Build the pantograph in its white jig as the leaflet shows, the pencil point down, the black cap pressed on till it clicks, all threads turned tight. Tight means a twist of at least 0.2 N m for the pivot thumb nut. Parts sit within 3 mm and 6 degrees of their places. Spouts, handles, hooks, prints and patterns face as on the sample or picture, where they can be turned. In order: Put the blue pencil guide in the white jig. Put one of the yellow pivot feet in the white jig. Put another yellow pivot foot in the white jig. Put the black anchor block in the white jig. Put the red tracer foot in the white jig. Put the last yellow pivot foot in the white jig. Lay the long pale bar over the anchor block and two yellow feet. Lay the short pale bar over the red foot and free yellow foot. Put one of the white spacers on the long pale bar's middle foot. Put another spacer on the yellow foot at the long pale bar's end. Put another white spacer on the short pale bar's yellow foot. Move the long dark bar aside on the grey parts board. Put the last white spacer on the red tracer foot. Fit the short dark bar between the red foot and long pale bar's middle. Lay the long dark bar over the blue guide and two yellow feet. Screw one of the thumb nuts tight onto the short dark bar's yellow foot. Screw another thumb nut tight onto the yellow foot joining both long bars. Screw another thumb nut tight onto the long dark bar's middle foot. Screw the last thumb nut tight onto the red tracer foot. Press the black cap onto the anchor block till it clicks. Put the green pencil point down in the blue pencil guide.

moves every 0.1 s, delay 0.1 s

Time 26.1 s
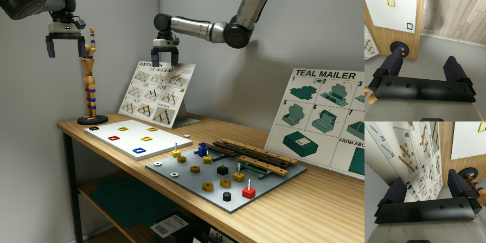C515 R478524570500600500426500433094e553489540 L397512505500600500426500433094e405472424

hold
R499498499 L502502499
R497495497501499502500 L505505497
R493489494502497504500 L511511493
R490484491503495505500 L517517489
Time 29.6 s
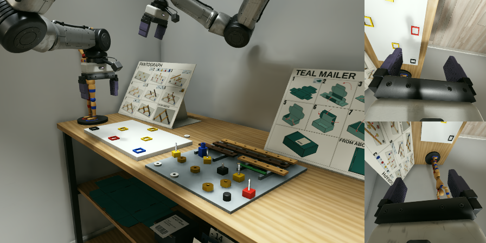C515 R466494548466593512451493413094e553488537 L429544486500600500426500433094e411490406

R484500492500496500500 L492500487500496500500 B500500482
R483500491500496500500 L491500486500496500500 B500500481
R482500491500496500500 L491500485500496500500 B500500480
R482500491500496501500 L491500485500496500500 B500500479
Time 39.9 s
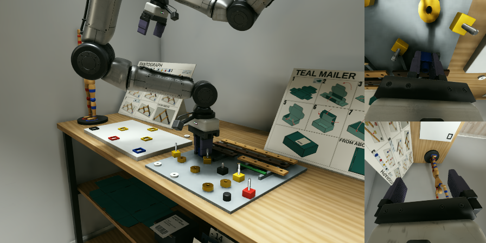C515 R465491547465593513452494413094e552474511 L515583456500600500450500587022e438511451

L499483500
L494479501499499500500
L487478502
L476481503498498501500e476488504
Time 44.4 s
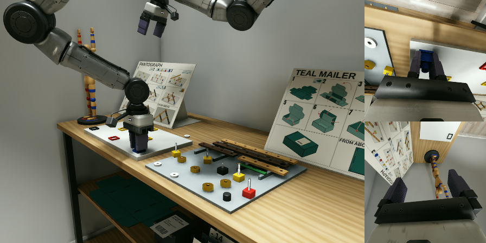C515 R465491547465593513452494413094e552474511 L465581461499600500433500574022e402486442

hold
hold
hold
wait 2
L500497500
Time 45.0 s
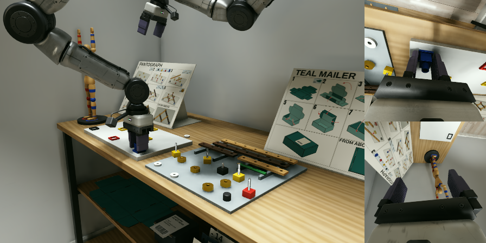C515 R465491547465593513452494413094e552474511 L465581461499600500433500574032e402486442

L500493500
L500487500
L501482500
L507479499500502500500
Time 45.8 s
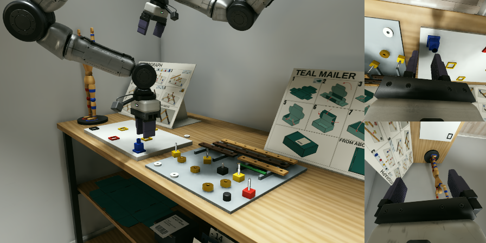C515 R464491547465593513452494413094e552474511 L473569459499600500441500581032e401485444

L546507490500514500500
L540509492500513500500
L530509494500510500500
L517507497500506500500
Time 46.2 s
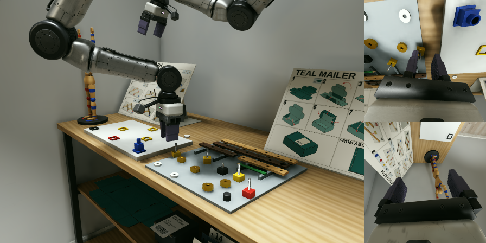C515 R465491547465593513452494413094e552474511 L491572456499600500457500590032e413497447

L508505498
hold
L501501499
hold
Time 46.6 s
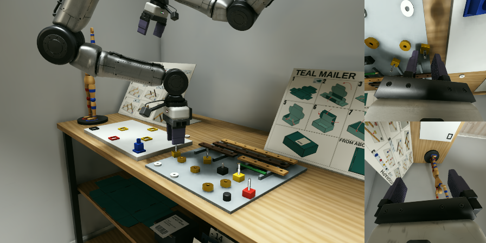C515 R465491547465593513452494413094e552474511 L494574456499600500461500592032e418500448

hold
hold
L499503500
L500507500
L500513500500501499500e503502503
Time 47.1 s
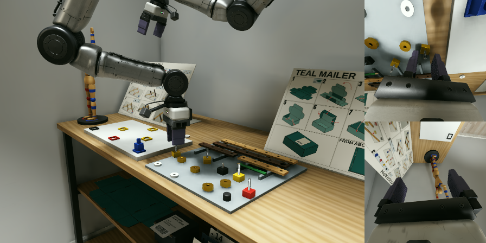C515 R465491547465593513452494413094e552474511 L494575456499600500461500592032e418500448

L500517500
L499517500
L500515500
L500510500
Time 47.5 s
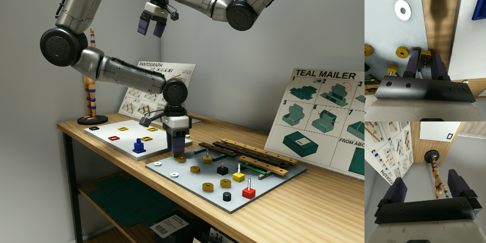C515 R465491547465593513452494413094e552474511 L494582455500600500461500592032e420502448

L500505500
hold
L500500500
L500500500500500500468
hold
L500500500
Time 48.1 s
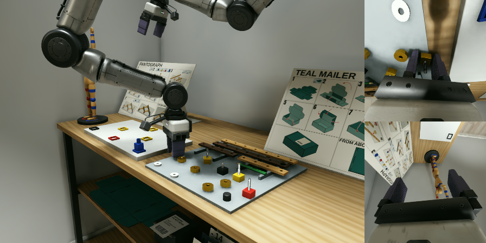C515 R465491547465593513452494413094e552474511 L494584456500600500461500592032e421502448

hold
hold
hold
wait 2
L500497500
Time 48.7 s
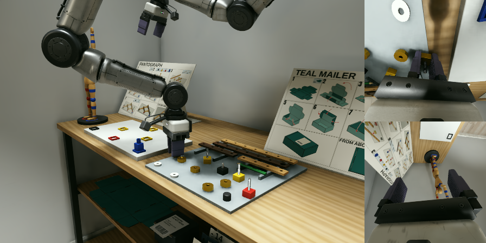C515 R465491547465593513452494413094e552474511 L494584456500600500461500592021e421502448

L499493501
L495489506499499501500
L491486513499497501500
L484485523498494501500
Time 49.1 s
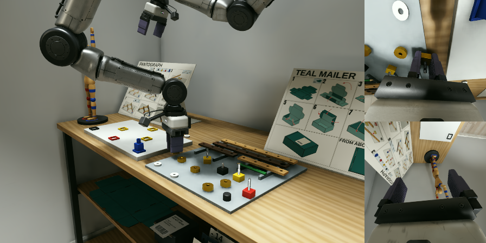C515 R465491547465593513452494413094e552474511 L493580457500600499460501592021e419501449

L476485532497491501500
L469489542495489501500
L465493548494488502500
L465496548495488502500e486480519
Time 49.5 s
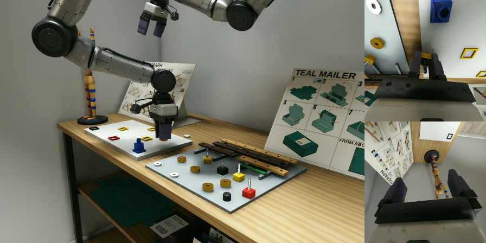C515 R465491547465593513452494413094e552474511 L481575472499600493448505585021e412495453

L468499543496489501500
L474502534497491500500
L482504524497493501500
L490505513498496501500
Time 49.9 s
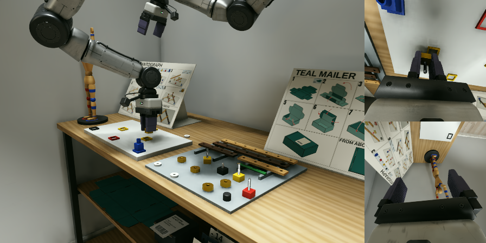C515 R464491547465593513452494413094e552474511 L468575488499599487435509576021e407488459

L496505506
hold
L500501500
hold
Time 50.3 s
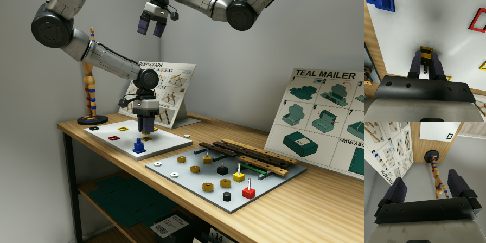C515 R465491547465593513452494413094e552474511 L466576491499599486434510574021e408488461

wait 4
L500502499
L500505499500499499500
L500506499
L500506500
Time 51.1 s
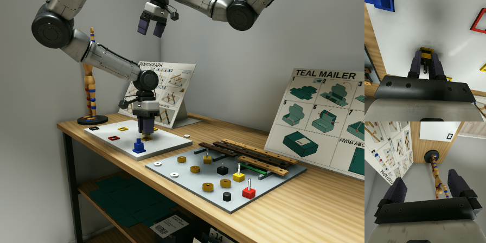C515 R465491547465593513452494413094e552474511 L466578490500599486433510574021e408488460

L500505500
L500504500
L500503500
L500502500
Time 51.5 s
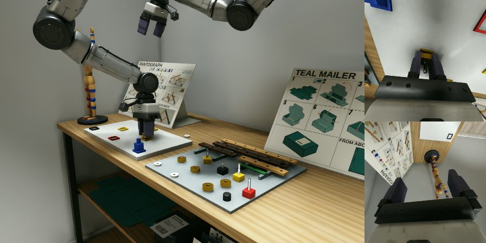C515 R465491547465593513452494413094e552474511 L466580491500599486433510574021e409489460

L500501501
L500501502
L500501502502500500500
L500501501504500500500
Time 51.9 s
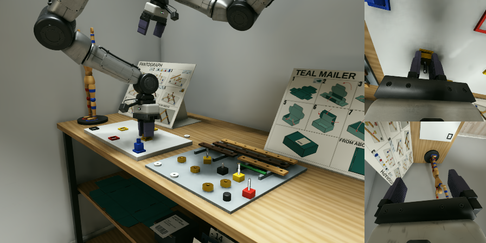C515 R465491547465593513452494413094e552474511 L466580491500599486433510574021e409489460

L500502500506500499500
L500502499508500499500
L500502499508500499500
L500502499506500499500
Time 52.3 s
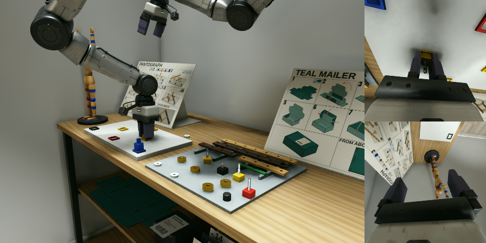C515 R465491547465593513452494413094e552474511 L466581491500600496433503574021e408489458

hold
hold
hold
L500500500500500500510
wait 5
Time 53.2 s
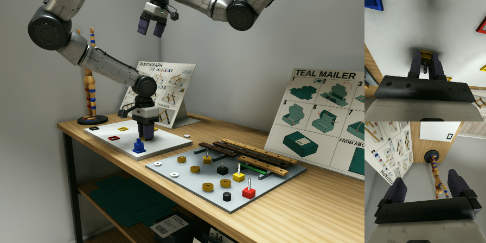C515 R465491547465593513452494413094e552474511 L466582491501600500433501575021e408489456

hold
hold
hold
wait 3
L500497500
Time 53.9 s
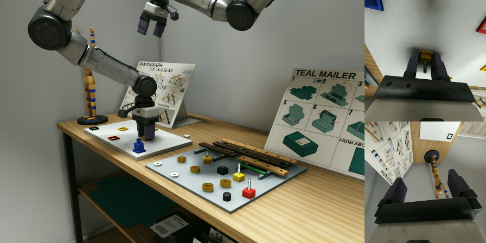C515 R465491547465593513452494413094e552474511 L466582491501600500433501575031e408489456

L500493500
L500486500
L501480499
L504476494
